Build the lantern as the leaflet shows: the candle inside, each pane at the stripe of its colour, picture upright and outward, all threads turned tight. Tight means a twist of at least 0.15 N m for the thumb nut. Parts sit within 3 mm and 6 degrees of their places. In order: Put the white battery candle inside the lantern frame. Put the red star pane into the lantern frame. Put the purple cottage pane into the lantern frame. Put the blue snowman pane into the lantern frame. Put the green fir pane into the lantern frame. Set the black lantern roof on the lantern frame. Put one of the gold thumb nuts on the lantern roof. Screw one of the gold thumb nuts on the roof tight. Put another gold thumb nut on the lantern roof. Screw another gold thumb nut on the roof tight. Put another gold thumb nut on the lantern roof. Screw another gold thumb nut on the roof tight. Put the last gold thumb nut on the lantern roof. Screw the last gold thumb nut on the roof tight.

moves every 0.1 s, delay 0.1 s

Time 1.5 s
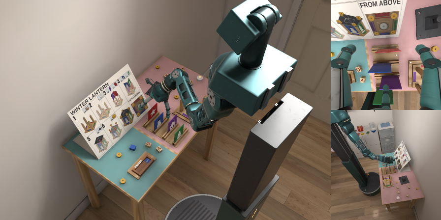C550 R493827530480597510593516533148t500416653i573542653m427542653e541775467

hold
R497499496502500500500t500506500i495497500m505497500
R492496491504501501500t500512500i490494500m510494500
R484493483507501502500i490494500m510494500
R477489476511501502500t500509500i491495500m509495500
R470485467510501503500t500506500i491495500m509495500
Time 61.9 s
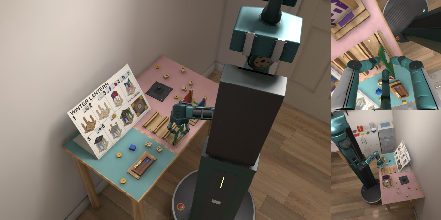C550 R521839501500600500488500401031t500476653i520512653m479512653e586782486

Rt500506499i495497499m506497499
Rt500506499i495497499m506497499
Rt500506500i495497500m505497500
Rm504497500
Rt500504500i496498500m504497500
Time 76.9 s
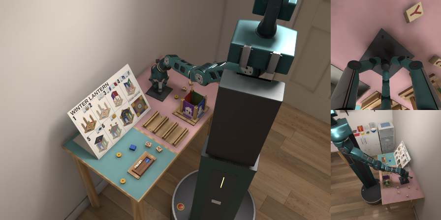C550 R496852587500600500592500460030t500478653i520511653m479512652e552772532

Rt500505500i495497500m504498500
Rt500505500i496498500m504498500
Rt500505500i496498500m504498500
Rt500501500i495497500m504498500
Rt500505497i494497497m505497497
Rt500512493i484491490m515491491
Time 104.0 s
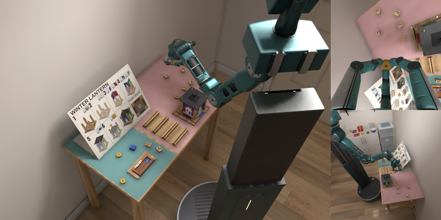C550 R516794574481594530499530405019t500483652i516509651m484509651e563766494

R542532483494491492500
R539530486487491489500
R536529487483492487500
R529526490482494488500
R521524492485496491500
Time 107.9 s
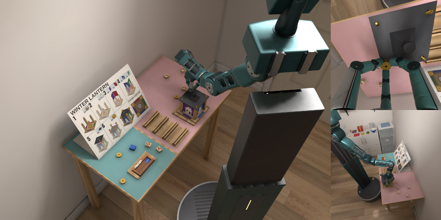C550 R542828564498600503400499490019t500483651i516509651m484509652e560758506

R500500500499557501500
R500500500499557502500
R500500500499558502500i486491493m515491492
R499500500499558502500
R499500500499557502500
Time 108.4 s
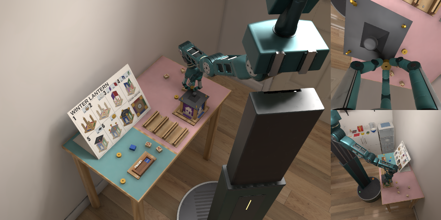C550 R541828564499600503431497572019t500483651i516509651m484509652e558745522

R499500500499557502500
R500501500499557502500
R500501500499557502500
R500500500499557502500
R500501500500558502500
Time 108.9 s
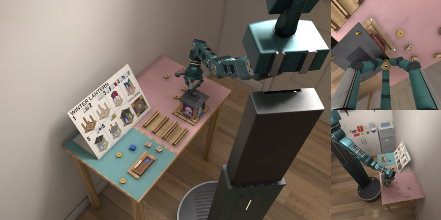C550 R541828564499600503525498597019t500483651i516509652m484509652e568751520

R500501500500558502500
R500500500500558502500
R500500500500557502500
R500501501500557502500
R500501501500557501500
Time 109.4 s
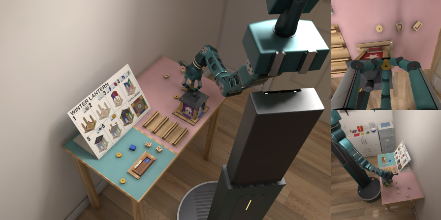C550 R541828564499600502598500520019t500483651i516509652m484509652e576764504

R501500500500558501500
R501500500501557501500
R501500500501553501500
R500500501501535501500
R500500501501515500500
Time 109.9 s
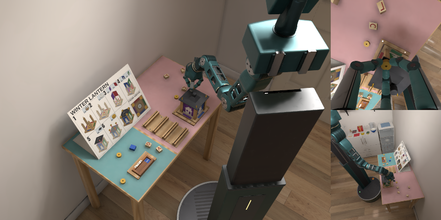C550 R541828565498600501570502429019t500483651i516509652m484509652e578770489

hold
hold
hold
hold
R500499500501498500500t500506497i492495496m509495496
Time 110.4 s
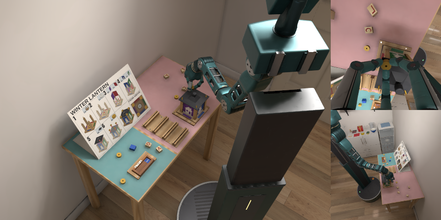C550 R541828565498600502560503420019t500483651i516509652m484509652e577771488

R500499500500494500500t500501500i499499500m501499500
R500498500500485500500t500499500i501500500m499500500
R500497500500475499500t500499500i501501500m499501500
R501497500501460499500t500498499i501501499m498501499
R501497500500447499500t500498499i502501499m498501499
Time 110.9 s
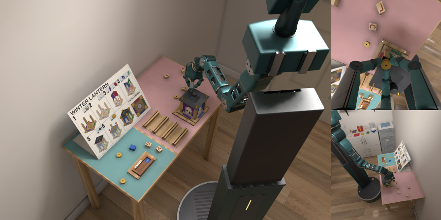C550 R541828565499600502579502439024t500481652i518510652m482510652e578770490

R500497500500440499500t500497500i503502500m497502500
R500498501500439499500t500498500i502501500m498501500
R500499501500439499500t500498500i502501500
R500499501500439499500t500498500i501501500m499501500
R500499500500439499500t500498501
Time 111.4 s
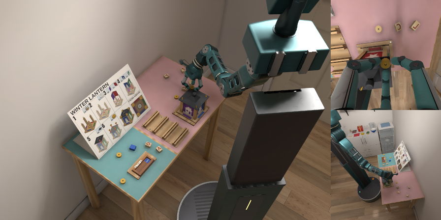C550 R541827565499600502593500538030t500477652i520512652m480512652e576763505

R500499499500439498500
R500499499500439498500m499500501
R499499500500439498500
R499499500500439499500
R500499500500439498500
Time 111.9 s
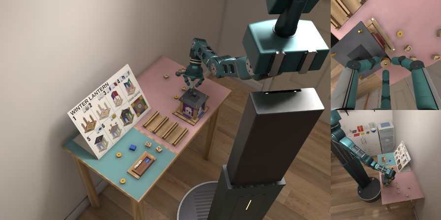C550 R541826565499600502511498599032t500475653i521512652m478513653e567749521

R500500500501439498500i501500501
R499500500501439498500
R500500499501439499500
R500500499501439499500
R500501499502440498500
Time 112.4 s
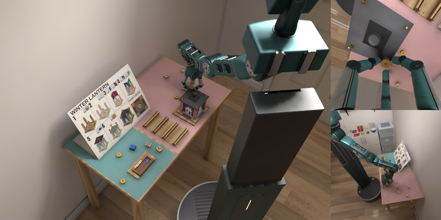C550 R541826565498600501417498556033t500475653i522512653m478513653e558746520

R499501500502439498500
R500500500502439499500
R500500500502439499500
R501501499502439499500
R501501499502439499500
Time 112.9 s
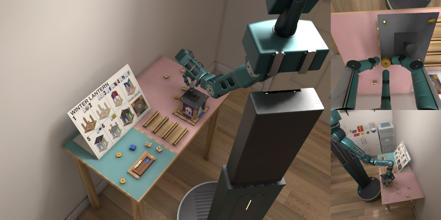C550 R541826565499600501411499455033t500475653i522512653m478513653e561761503

R501502500502439499500
R500503500502440499500
R500503500501442499500
R500502500501445500500
R500501501501462501500
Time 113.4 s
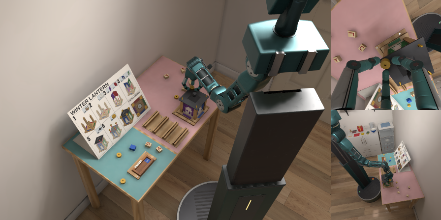C550 R541827564500600501495501400033t500475653i522512653m478513653e572770489

R500500501501483501500
hold
hold
hold
hold
R500501500t500505500i495497500m505497500
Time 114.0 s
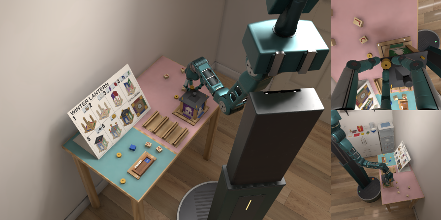C550 R541827565499600502519502402033t500475653i522512653m478513653e575771487

R500501499500502500500
R500500499500503500500t500503500i497499500m503499500
R500500500500505500500t500508497i489494495m511494495
R500500500500510500500t500502500i499499500m502499500
R500500500500516501500i499499499m502499499
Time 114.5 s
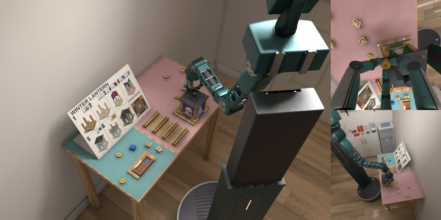C550 R541828564499600502514502401021t500481652i516509652m483510652e575771487

R500500500500525501500t500504498i495497497m506497497
R500500500499535501500t500508496i489494494m511494494
R499500500499546501500t500507497i492495497m509495496
R499500500499554501500t500508497i491495497m510494496
R499500500499558501500t500510495i488493494m513492493
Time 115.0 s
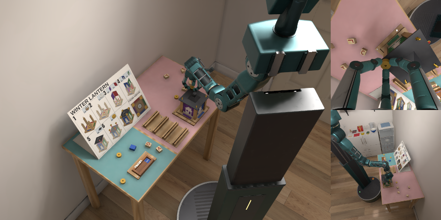C550 R541828564498600502456501410020t500481652i516509652m484509652e571769490

R499500500499559501500t500510496m512493494
R500500500499558501500t500508497i490494495m510494495
R499500501498558501500t500507497i492495496m509494495
R500500501498559501500t500506497
R500500501498559501500i493496497m507495497
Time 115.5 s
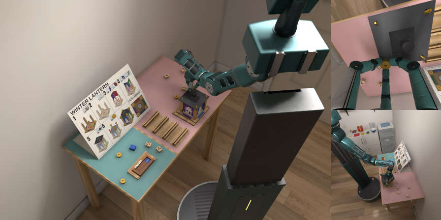C550 R541828564498600503400499491020t500481652i516509652m484509652e560759505

R500500500499559502500t500505498i493496497
R500500500499559502500t500507498i492495496m509495496
R500500500499558502500t500508497i490494495m510494495
R500500500498558502500i491494495
R500500500499559503500t500506497i492495496m509495495
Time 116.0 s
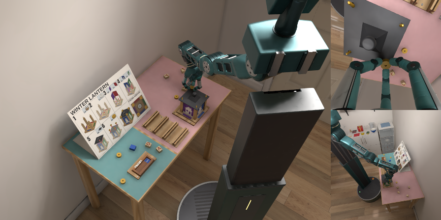C550 R541828564499600503433497575020t500481652i516509652m484509652e558745521

R500500500499559503500t500505498i493496497m507495496
R500500500499559503500t500504498i494496497m506496497
R500500500499559503500t500505498i493496497m507495497
R500500500500559503500m508495496
R500500500500559503500t500506497i492495496
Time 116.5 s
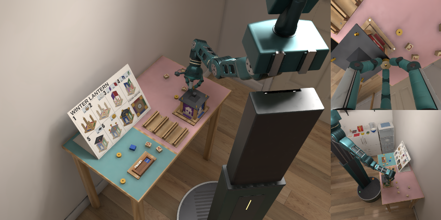C550 R541828565500600502539498592021t500481652i516509652m484509652e567750521

R500500500500559503500
R500500500500559503500
R500500500500559502500t500507498i491494496m509495496
R500500500500560502500t500509496i489493494m511493494
R500500500501560502500i488493494m511493494
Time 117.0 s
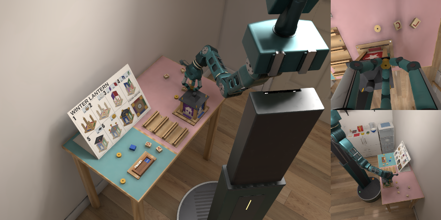C550 R541828565500600501599500513020t500481652i516509652m484509652e576763504

R500500499501559502500i490493495m510494495
R500500499501557502500t500508497i491494495m509494496
R500500500501553502500
R499500500502537501500
R499500500502517501500t500508497
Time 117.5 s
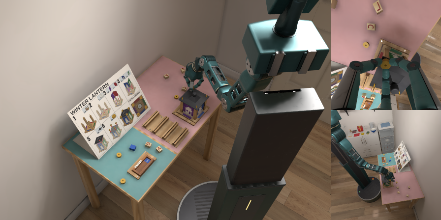C550 R541828564499600501572501430020t500481652i515509652m484509652e578770490

Rt500507497i492494496m508495496
Rt500506497i492495496m507495496
Rt500505498i494496497m506496497
R499499500500498500500t500502499i497498499m503498499
R500499500500496500500t500499500i501500500m500500501
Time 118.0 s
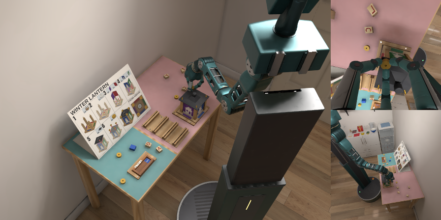C550 R541828564498600502561503421020t500481652i516509652m484509652e578771488

R500498500500487499500t500499500m499501500
R500498500501477499500t500498500i501501500m499501500
R500497500500462499500t500498500i502501500m498501499
R501498500500449499500t500497500i503502500m497502500
R501498501501442499500t500497500
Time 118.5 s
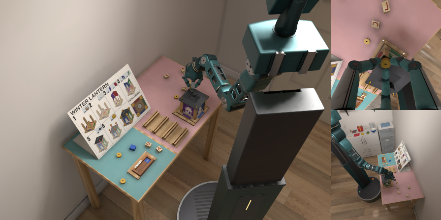C550 R541827564499600502583502444025t500478653i518510652m482510652e578770491

R500499501501439499500t500498500m497502500
R500499502500439499500i502501500
R500499501500439499500
R500500501500439498500
R500500500500439498500
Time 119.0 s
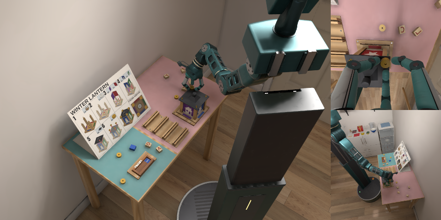C550 R541827564498600503584500554032t500476652i521512652m479512652e575762507

R500499500499439498500
R499499500500439498500
R499499500500439498500
R500500499500440498500
R500499500500439499500
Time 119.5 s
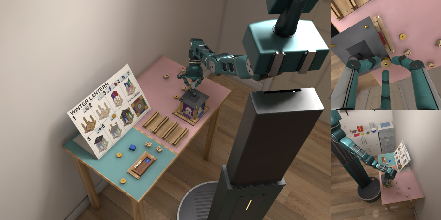C550 R541827564499600502493498600033t500476652i521512652m479512652e565747523

R499499500501439499500
R499500500501439499500
R500501499502439498500
R500500500502439498500
R500500499502439498500
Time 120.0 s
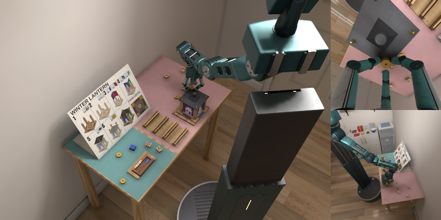C550 R541827564498600501409498541033t500476652i521512652m479512652e557748518

R500500500502439499500
R500501499502439499500
R500501500502439499500
R501501500502439499500
R501502500502439499500
